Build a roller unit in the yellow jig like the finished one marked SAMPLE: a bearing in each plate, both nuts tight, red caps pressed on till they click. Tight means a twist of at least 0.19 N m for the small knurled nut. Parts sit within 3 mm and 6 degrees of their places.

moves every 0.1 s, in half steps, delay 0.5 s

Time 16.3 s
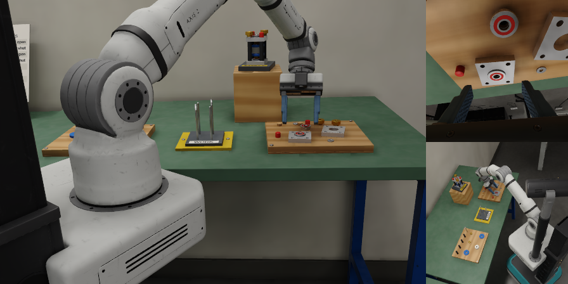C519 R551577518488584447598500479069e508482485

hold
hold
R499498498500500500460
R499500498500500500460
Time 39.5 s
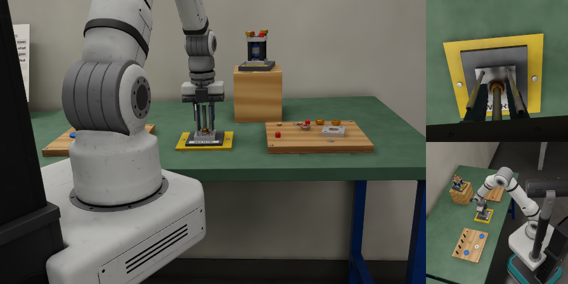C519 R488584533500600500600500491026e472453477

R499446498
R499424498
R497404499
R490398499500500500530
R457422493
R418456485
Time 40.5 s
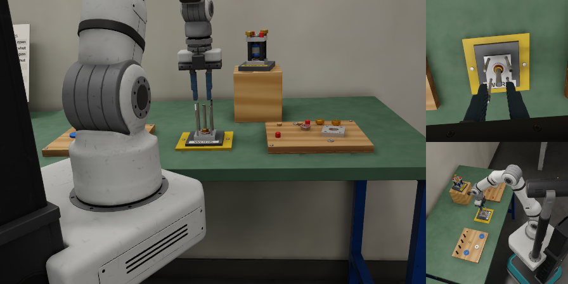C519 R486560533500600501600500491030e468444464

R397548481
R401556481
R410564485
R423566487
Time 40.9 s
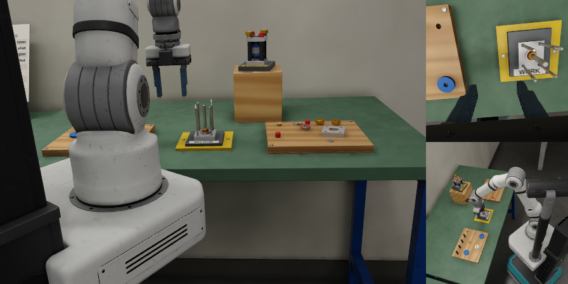C519 R462560529500600501600500491056e457440458

R451558491
R478542494
R494522497
hold
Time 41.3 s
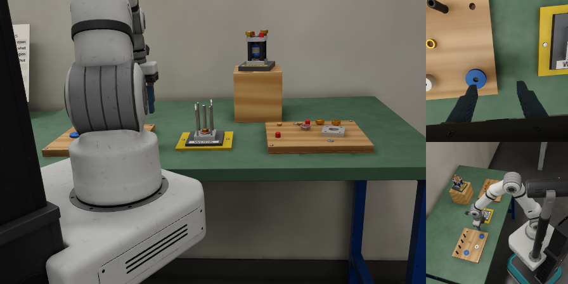C519 R443569525501600501600499491056e451442461

hold
hold
R501516502
R500530500
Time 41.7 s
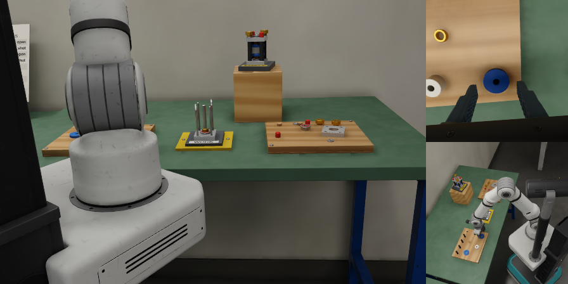C519 R434580524500600500600500491056e445446469

R500536500
R500528500
R500516500
hold
hold
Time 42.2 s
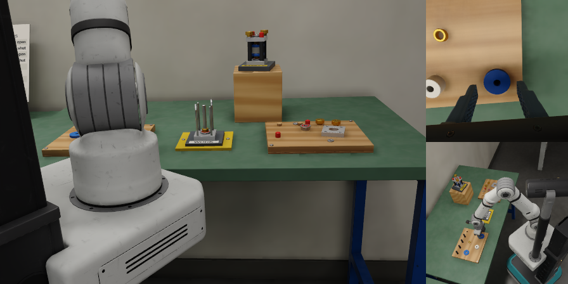C519 R434581523500600501600500491056e444447470

R500500500500500500460
R500500500500500500460
R500500500500500500460
R500498500500500500460
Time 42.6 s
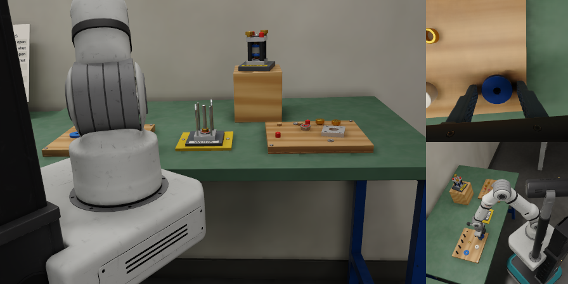C519 R434587524500600500600500491056e443450474

R500498500500500500490
R500500500500500500490
R500500500500500500490
hold
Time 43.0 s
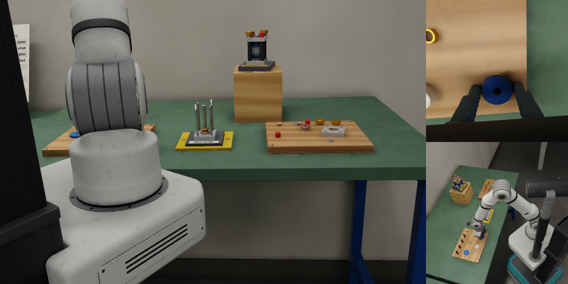C519 R434588524500600501600500491043e443450475

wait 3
R503488501
R510474501
R528454505
R551438508
R574432513
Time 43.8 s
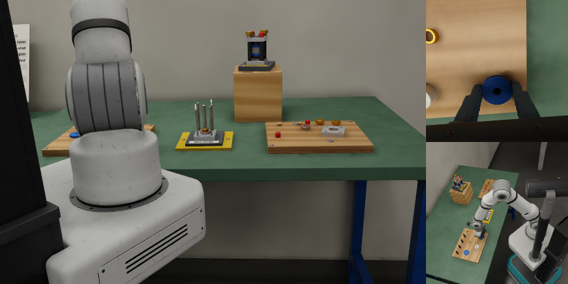C519 R434587524500600501600500491042e443450475

R590436515
R598442518
R602446517
R605450518
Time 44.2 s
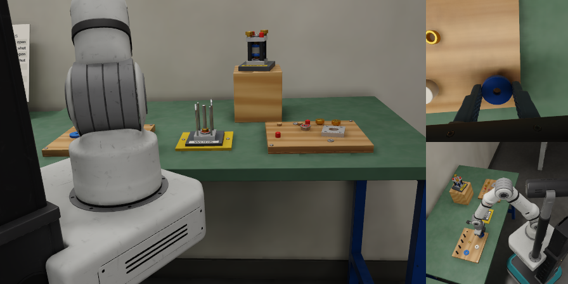C519 R436582524500600501600500491042e445448471

R606454520
R603458519
R598464518
R574474513
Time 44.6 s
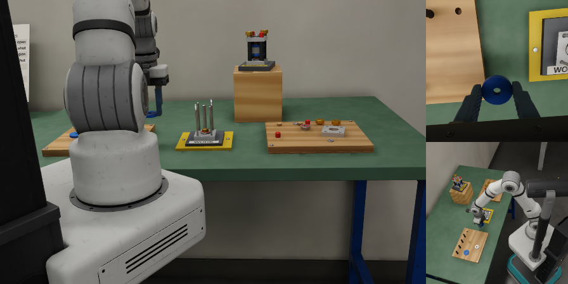C519 R457567528499600501600501491042e457442461

R548484507
R523492503
hold
hold
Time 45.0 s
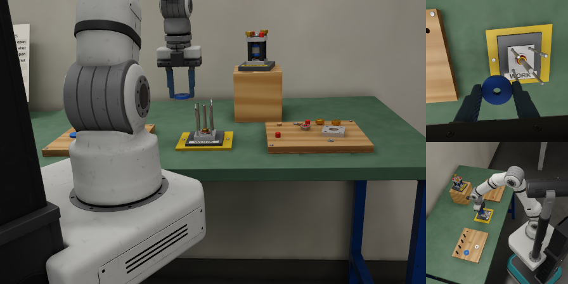C519 R479557532499600501600501491042e464442460

hold
hold
R500520500
R500540500
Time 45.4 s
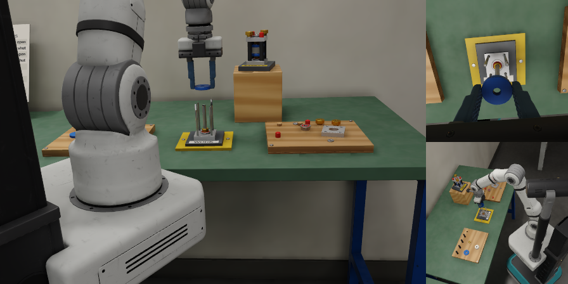C519 R488554533500600501600500491042e467442460

R500552500
R500548500
R499536498
R500520500
R500508500
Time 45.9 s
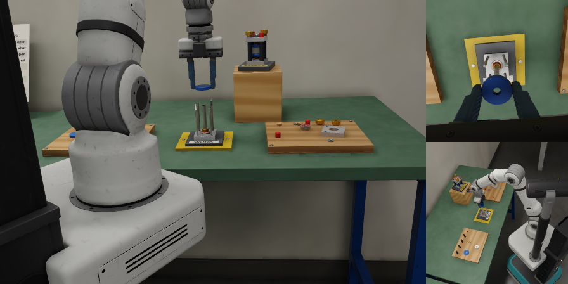C519 R488557533500600500600500491042e467443462

hold
hold
R500518500
R498538501
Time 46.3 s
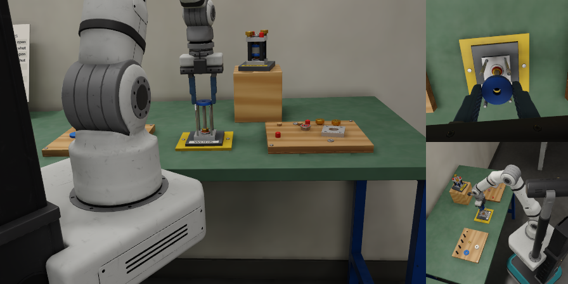C519 R488566533500600500600500491042e469445466

R498556501
R500560500
R499552498
R500536500
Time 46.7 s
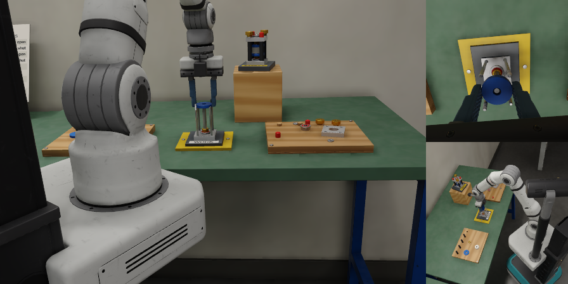C519 R488567533500600501600500491042e469446467

R500518500
hold
hold
hold
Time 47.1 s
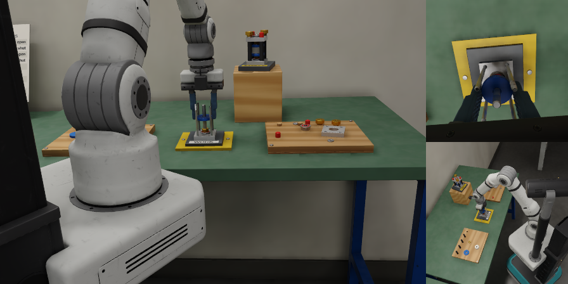C519 R488579533500600500600500491042e471451474

R500500500500500500514
R500500500500500500510
hold
hold
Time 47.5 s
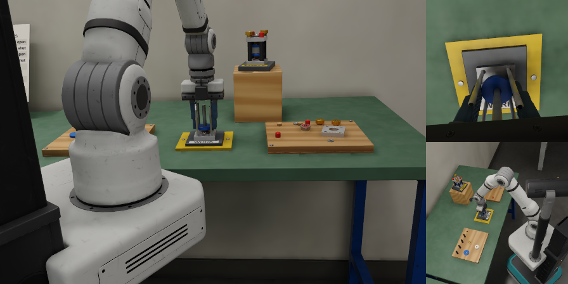C519 R488582533500600501600500491042e471452476

hold
hold
hold
hold
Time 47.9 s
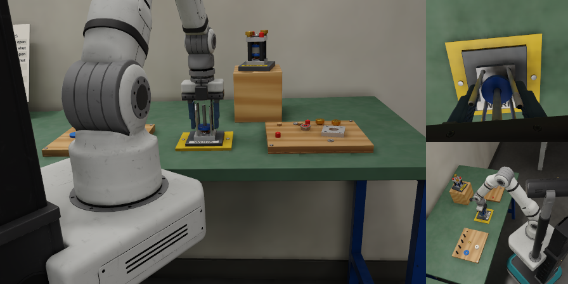C519 R488582533500600501600500491056e471452476

R500486500
R500470500
R499444498
R496422500
R478406499
R454406496500500500492
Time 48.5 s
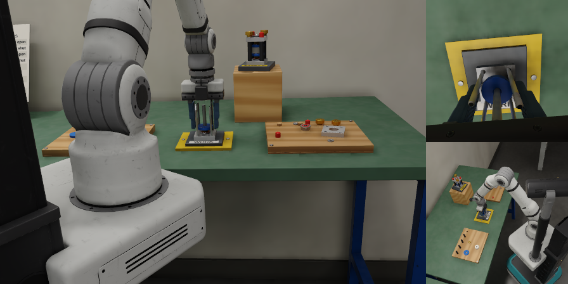C519 R488582533500600501600500491052e471452476

R422430492
R398462492
R387492491
R384510491
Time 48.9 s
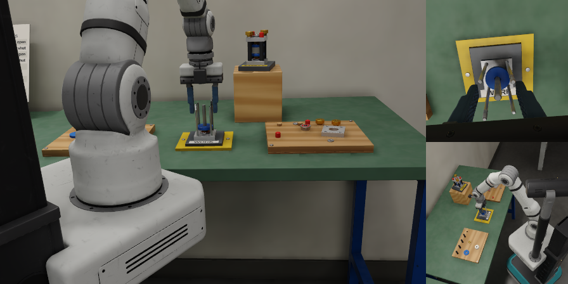C519 R486566533500600501600500491052e468445466

R386522490
R386530490
R386538490
R388544490
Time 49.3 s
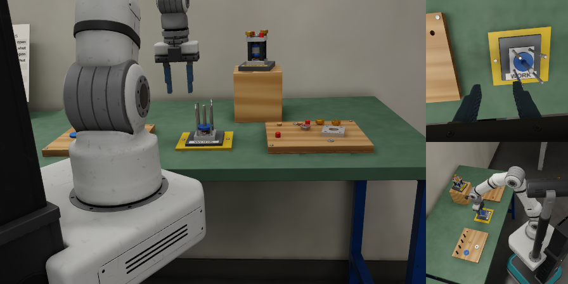C519 R470556532500600501600500491044e461441459

R391546491
R391548491
R394548492
R403548491
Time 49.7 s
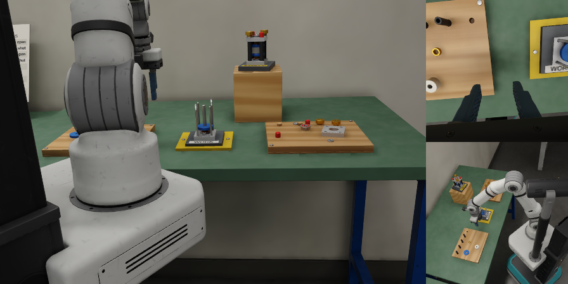C519 R442562529501600501600499491044e450441460

R429538493
R454526496499500503500
R478512499
hold
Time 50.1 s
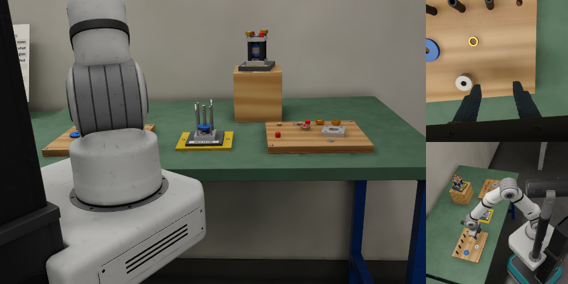C519 R422570528501600501600499491044e442444465

R500500500
hold
R501504502
R501518502
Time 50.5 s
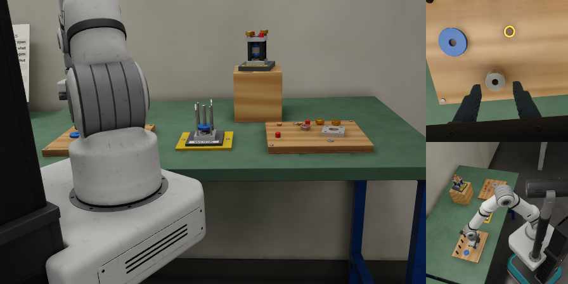C519 R408577527500600500600500491044e432449470

R501534502
R500540500
R500534500
R500520500
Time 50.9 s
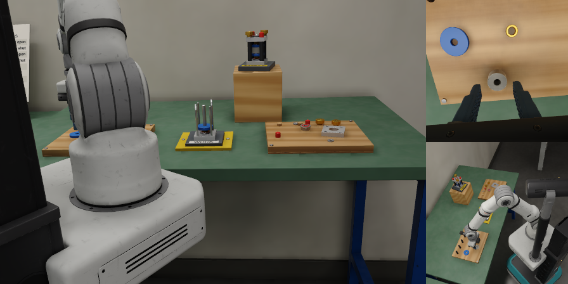C519 R408578527500600500600500491044e432449470

hold
hold
R500498500500500500460
R500500500500500500460
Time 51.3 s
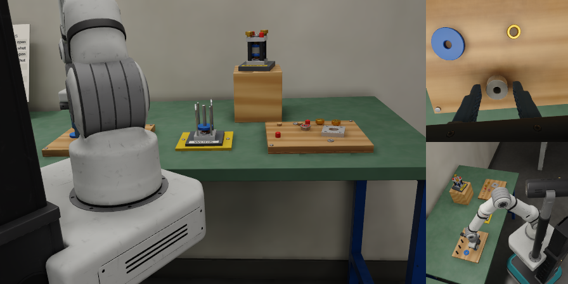C519 R408585527500600500600500491044e431453474

R500500500500500500460
R500500500500500500464
hold
hold
hold
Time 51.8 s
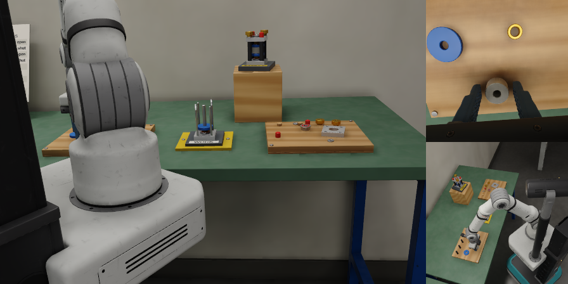C519 R408586527500600500600500491041e430453475

hold
R509488499
R522474501
R550460503
R579452505
R602448508
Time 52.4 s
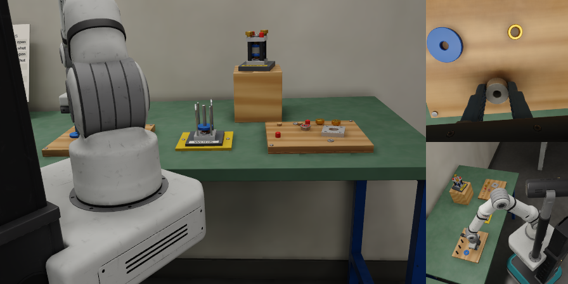C519 R408586527500600500600500491030e430453475

R613450509
R616454509
R619456510
R621456509
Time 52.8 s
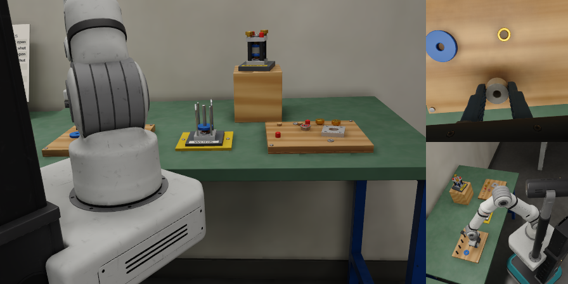C519 R413581527500600500600500491030e434450472

R621458509
R622460511
R622462511
R619462510
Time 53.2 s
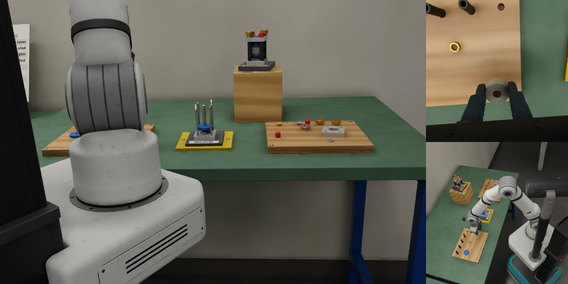C519 R440570529499600500600501491030e450444464

R612464510
R586474508
R556484505
R527492503
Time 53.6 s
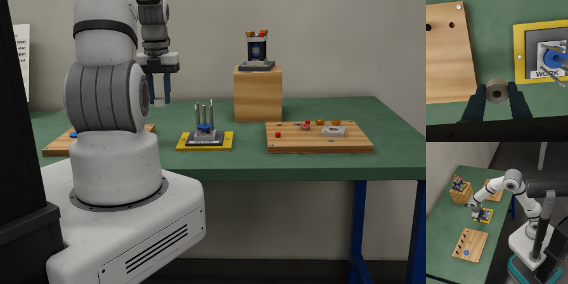C519 R462562531499600500600501491030e458442461

hold
hold
hold
hold
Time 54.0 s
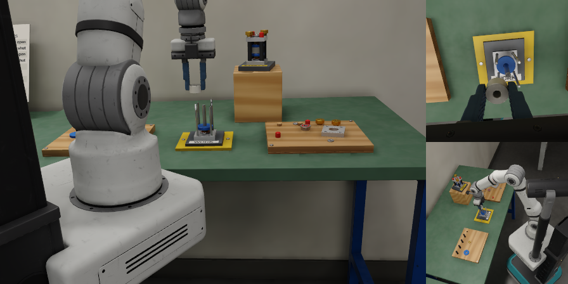C519 R486554533499600500600501491030e466442460

R500518500
R500538500
R500548500
R500546500
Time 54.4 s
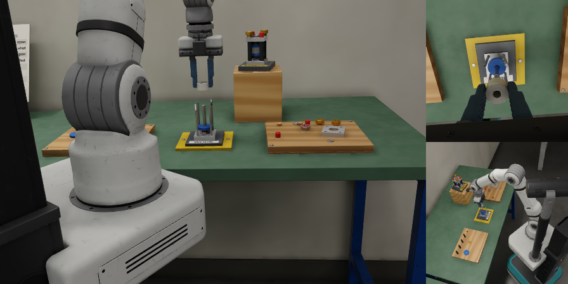C519 R488554533500600500600500491030e467442460

R499534498
R499520498
hold
R500502500
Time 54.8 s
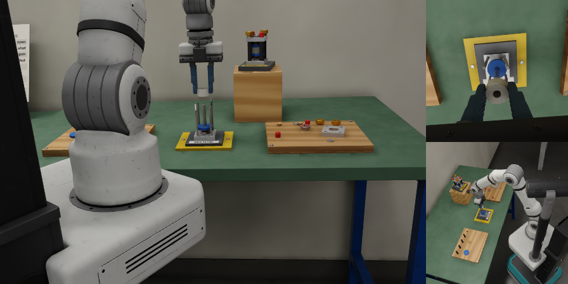C519 R488559533499600500600501491030e467443462

hold
hold
R500514500
R500532500
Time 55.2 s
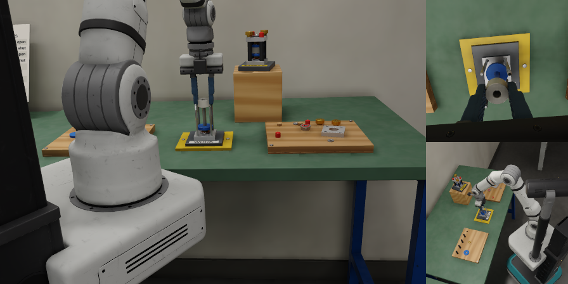C519 R488565533499600500600501491030e468445466

R500548500
R500554500
R500546500
R500530500
R499514498
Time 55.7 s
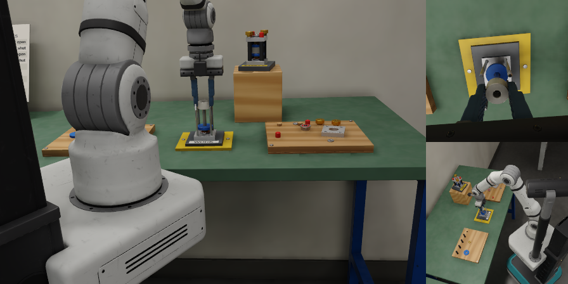C519 R488568533499600500600501491030e469446467

R499504498
hold
hold
R500500500500500500515
